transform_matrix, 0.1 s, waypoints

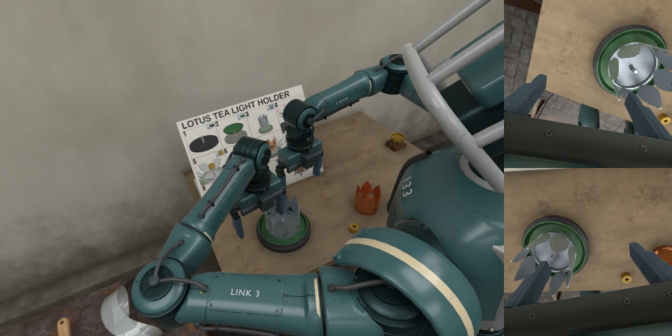R 414 -7 990, 0 1 -100, -13 -99 -1, 110. L 392 162 987, 0 2 -100, -14 -99 -2, 110. Base. Camera -4 452 1571, 62 -45 -64, -66 -75 -11
right matrix: 0.991 -0.134 -0.002 0.414 -0.134 -0.991 0.008 -0.007 -0.003 -0.008 -1.000 0.990; gripper: 0.110
left matrix: 0.990 -0.138 -0.003 0.392 -0.138 -0.990 0.019 0.162 -0.006 -0.018 -1.000 0.987; gripper: 0.110
base: 0.000 0.000 0.000

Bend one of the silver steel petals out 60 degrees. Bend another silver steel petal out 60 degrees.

right matrix: 0.991 -0.135 -0.004 0.415 -0.135 -0.991 0.008 -0.009 -0.005 -0.008 -1.000 0.972
left matrix: 0.990 -0.138 -0.003 0.395 -0.138 -0.990 0.017 0.162 -0.005 -0.017 -1.000 0.973
base: 0.000 0.000 0.001
